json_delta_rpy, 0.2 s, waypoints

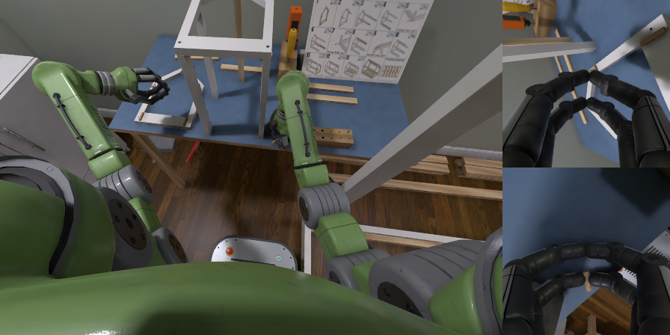R 531 -42 -3, 4 1 -100, -78 -63 -4, 0, tips 19 -7 130, 18 6 130, -18 10 130, -18 -9 130. L 578 367 152, 63 -53 -57, -44 37 -82, 0, tips 18 10 146, 18 -3 146, -18 -6 146, -18 7 146. Base. Camera 94 10 629, 43 6 -90, 13 -99 0

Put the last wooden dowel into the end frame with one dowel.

{"right": {"position": {"x": 0.1, "y": -0.4, "z": 4.8}, "rotation": {"roll": -0.1, "pitch": 0.0, "yaw": 0.0}, "thumb": {"thumb_x": 0.0, "thumb_y": 1.7, "thumb_z": -1.0}, "index": {"index_x": 0.0, "index_y": -1.6, "index_z": -1.1}, "middle": {"middle_x": 0.0, "middle_y": -3.1, "middle_z": -1.1}, "ring": {"ring_x": 0.0, "ring_y": 3.2, "ring_z": -1.2}}, "left": {"position": {"x": 0.1, "y": -0.1, "z": 0.0}, "thumb": {"thumb_x": 0.0, "thumb_y": -1.4, "thumb_z": -0.6}, "index": {"index_x": 0.0, "index_y": 3.7, "index_z": -2.1}, "middle": {"middle_x": 0.0, "middle_y": 3.2, "middle_z": -1.2}, "ring": {"ring_x": 0.0, "ring_y": -3.5, "ring_z": -1.4}}, "base": {"forward": 0.0, "left": -0.2, "turn_left": 0.0}}
